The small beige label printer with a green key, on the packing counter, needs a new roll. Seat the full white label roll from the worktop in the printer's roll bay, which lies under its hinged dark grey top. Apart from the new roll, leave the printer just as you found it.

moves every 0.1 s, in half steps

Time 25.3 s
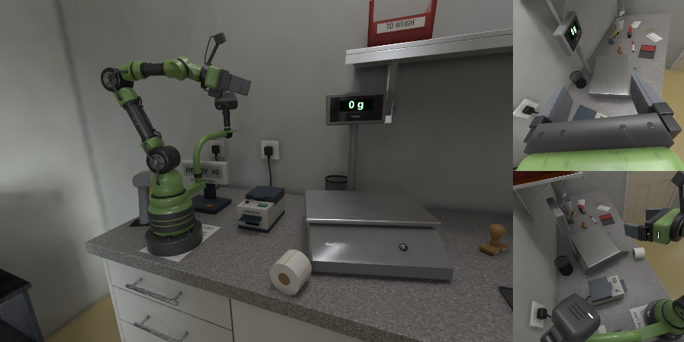C515 R495489434594532505504503400094

R500500500500500500463
R501510502498496504500
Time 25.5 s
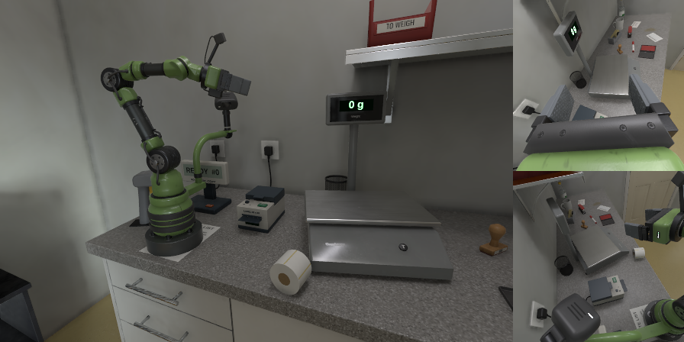C515 R495489434594533505504503400079

R503526508496492508500
R506556515491484519500
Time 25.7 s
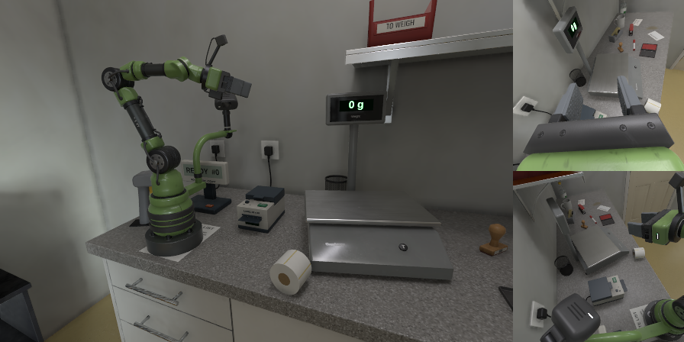C515 R495491435593535507506502400057

R509586523487474527500
R510614530483464535500
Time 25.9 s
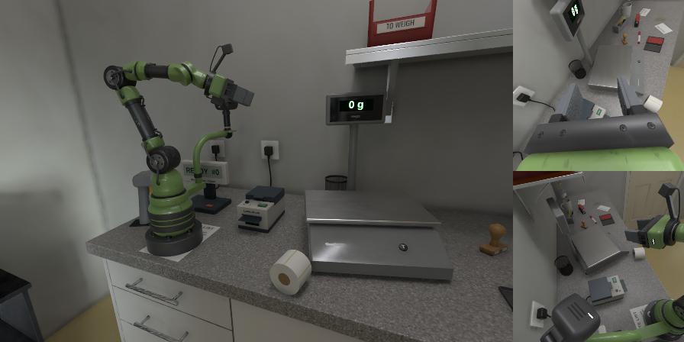C515 R496499437590543512514499401057

R508630531483456537500
R505638534484452539500
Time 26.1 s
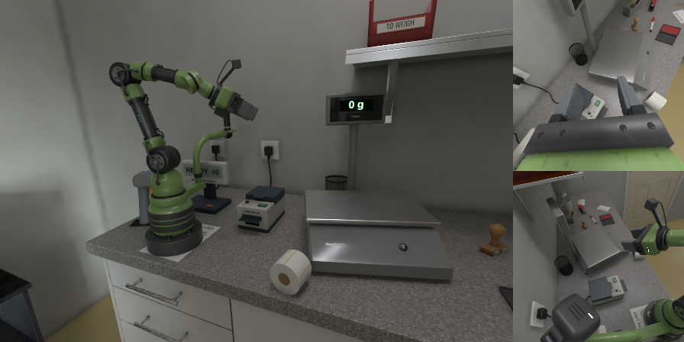C515 R497510439582553521527496404057

R504638532484450536500
R499638533486450532500
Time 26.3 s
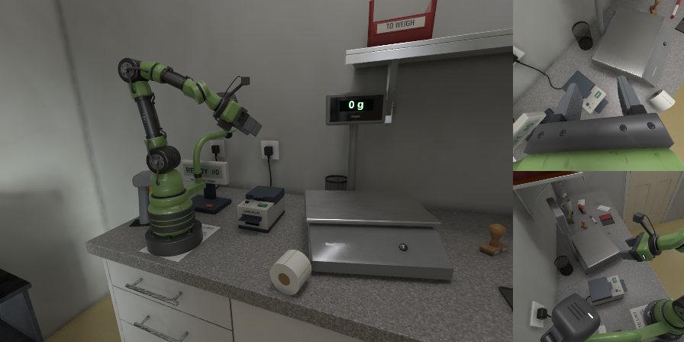C515 R497522442572563529541496409057

R497636530488448531500
R492636530490448527500
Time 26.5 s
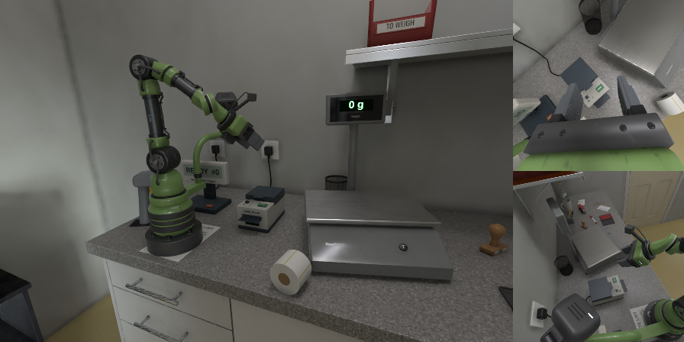C515 R497533445561570537554497416057

R491634529490446524500
R490632530494446519500
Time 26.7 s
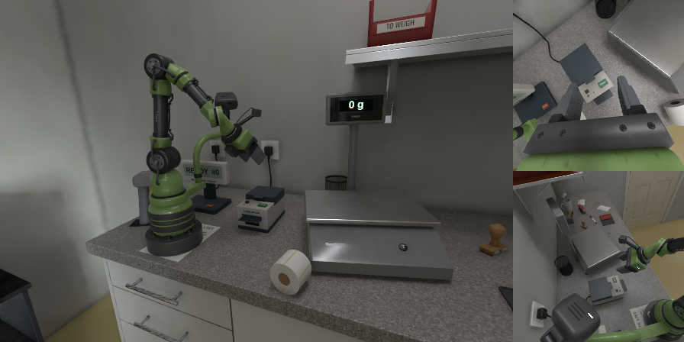C515 R496544447550575544566499425057

R488630531495446516500
R489624533497448510500
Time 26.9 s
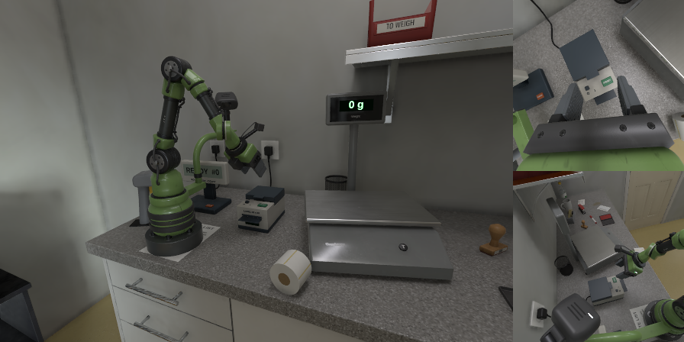C515 R496555450539577550577502436057

R492614536497450502500
R498592534499458496500
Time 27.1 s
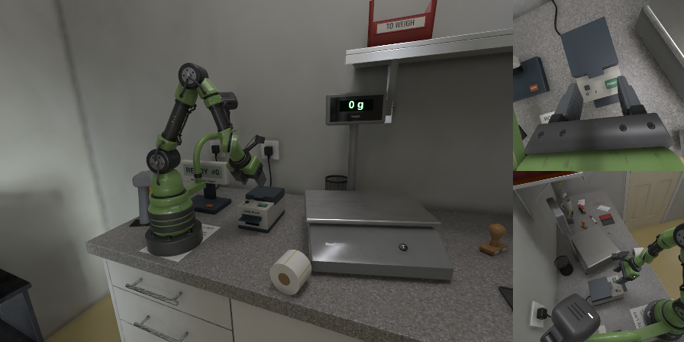C515 R495565453531578555585503448057

R503566528500468493500
R504538519501480494500
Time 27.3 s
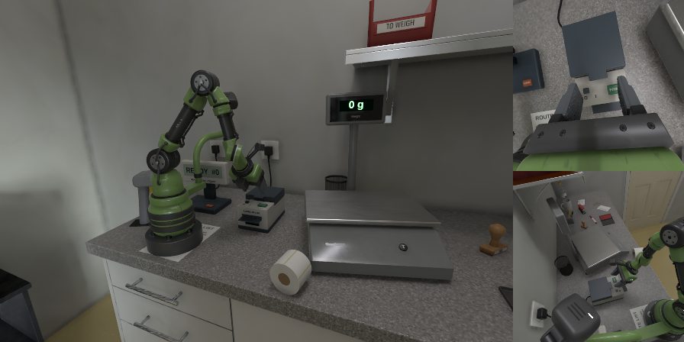C515 R495570455528577558590501455057

R503518510
hold
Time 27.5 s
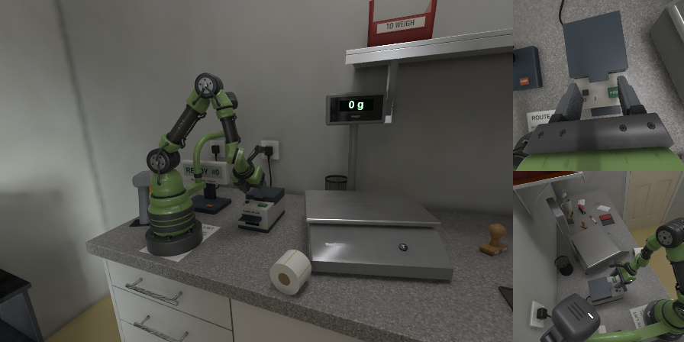C515 R495571456527577559591500458057

hold
hold
R504510509
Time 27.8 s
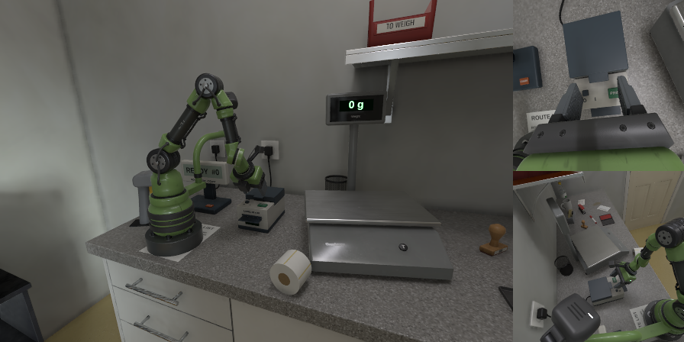C515 R495572456527577559591500458057

R509522519
R512532526
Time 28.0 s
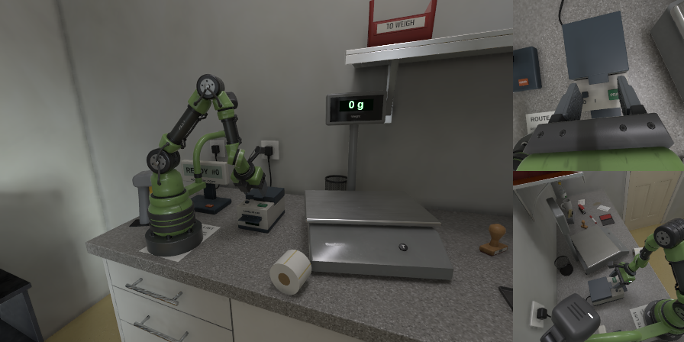C515 R496573457527576559591500458057

R510534527
R509530523
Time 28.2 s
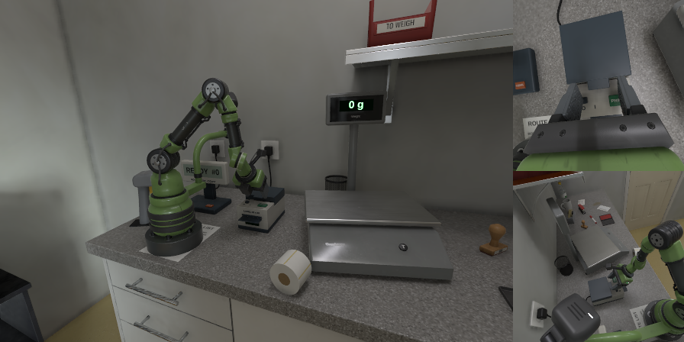C515 R497576460527577559591500458057

R509524519
R505514511
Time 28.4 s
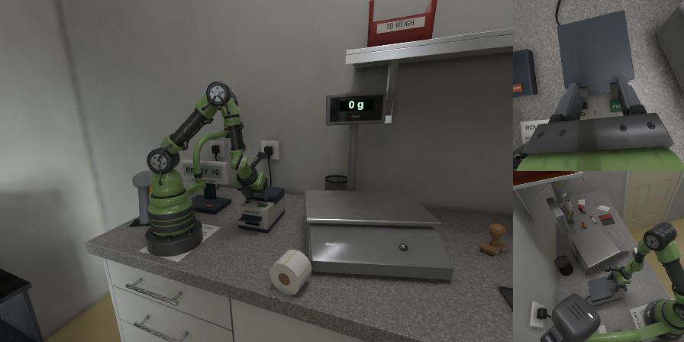C515 R498578461527577558591500458057

hold
hold
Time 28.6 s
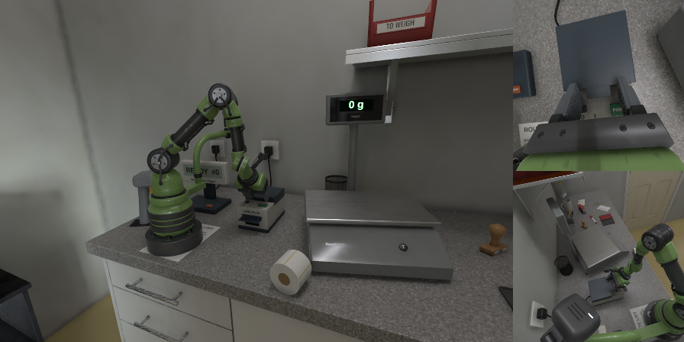C515 R498579462527577558591500458057

hold
R500500500500500500477
